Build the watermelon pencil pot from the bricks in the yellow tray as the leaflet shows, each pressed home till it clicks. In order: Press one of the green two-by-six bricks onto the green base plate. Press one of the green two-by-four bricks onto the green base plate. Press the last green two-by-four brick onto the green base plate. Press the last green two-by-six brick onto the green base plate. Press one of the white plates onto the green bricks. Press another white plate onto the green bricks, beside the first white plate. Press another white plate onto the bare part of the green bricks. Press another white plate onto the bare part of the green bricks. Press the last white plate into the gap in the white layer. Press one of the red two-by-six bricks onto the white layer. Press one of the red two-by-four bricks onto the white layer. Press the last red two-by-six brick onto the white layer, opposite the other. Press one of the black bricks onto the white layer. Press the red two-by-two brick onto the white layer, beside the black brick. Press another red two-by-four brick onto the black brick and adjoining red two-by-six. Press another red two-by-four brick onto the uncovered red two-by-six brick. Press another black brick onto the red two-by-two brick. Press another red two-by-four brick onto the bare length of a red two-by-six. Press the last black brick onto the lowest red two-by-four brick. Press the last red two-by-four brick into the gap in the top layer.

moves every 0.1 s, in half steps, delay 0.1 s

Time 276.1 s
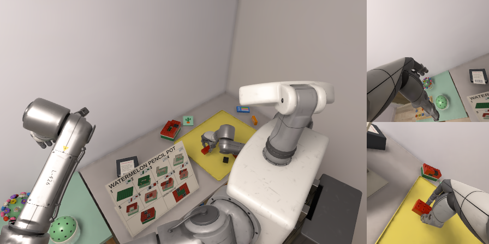C543 R533752463500600501437500578015t515528634i516570635m507549568r489547560e632714415 L404635362500600500579500438104t509510633i525388635m506387635r489387631e422628269

Rt502525492
R502492498t502525492
R502480500t502525492
R502458500t501525492i504475491
R500434498t501525492
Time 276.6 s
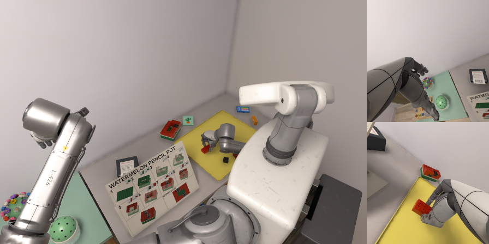C543 R533749463500600501437500578015t515528634i516570635m507549567r489547560e632714415 L404635362500600500579500438104t509510633i525388635m506387635r489387631e422628269

R500418498t501525492e489488542
R502412500t501525492
R502424500498500500500t501525492
R502448500t501525492
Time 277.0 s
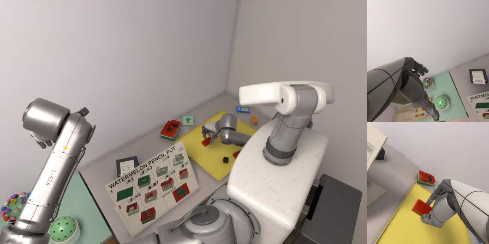C543 R533731463500600501437499578015t515528634i516570635m507549567r489547560e631712422 L404635362500600500579500438104t509510633i525388635m506387635r489387631e422628269

R502472500t501525492
Rt501525492
R502496498t501525492
R502498498t501525492
